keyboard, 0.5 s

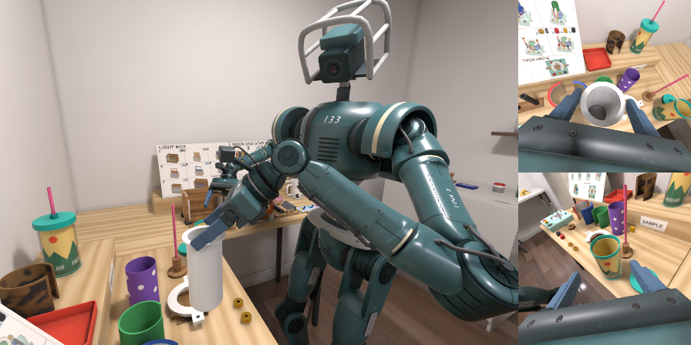R -149 336 866, -17 53 -83, -98 1 21, 88. L -97 213 419, -74 67 3, 4 0 100, 79. Base. Camera 517, 0 23 97, 100 -2 0

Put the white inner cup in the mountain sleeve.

L> a23 r28 w106 e10 x3
